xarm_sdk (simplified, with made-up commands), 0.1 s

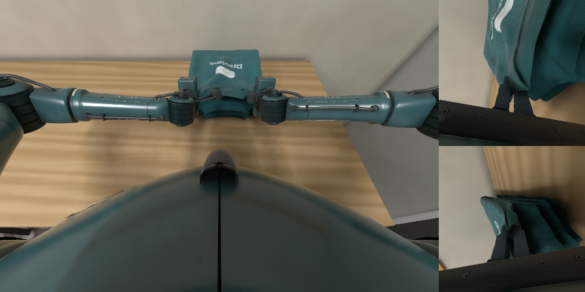R 575 -130 891, 89 0 -46, -46 -1 -89, 8. L 569 88 895, 89 -1 -45, -45 0 -89, 8. Base. Head 0 57. Camera 99 0 1276, 54 0 -84, 0 -100 0
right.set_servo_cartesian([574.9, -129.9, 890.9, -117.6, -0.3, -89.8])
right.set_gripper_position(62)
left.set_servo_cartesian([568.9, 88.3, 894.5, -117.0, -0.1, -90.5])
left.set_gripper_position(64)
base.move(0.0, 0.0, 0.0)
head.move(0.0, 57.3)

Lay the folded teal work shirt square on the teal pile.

right.set_servo_cartesian([574.3, -129.9, 889.3, -117.7, -0.3, -89.8])
right.set_gripper_position(38)
left.set_servo_cartesian([568.4, 88.3, 893.2, -117.3, -0.1, -90.5])
left.set_gripper_position(61)
base.move(0.0, -0.1, 0.0)
head.move(0.1, 57.2)
